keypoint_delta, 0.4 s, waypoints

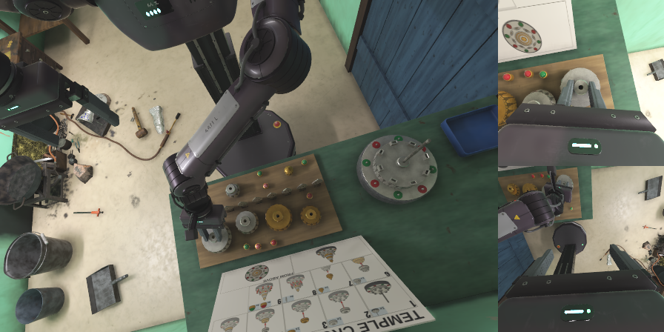R -360 322 197, 0 100 0, -97 0 -24, 110. L -246 711 32, -1 87 -50, -100 0 3, 29. Base. Camera 778, -18 93 32, 98 19 0

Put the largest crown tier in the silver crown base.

R500500500 L553438520532501498474501500 B500500500
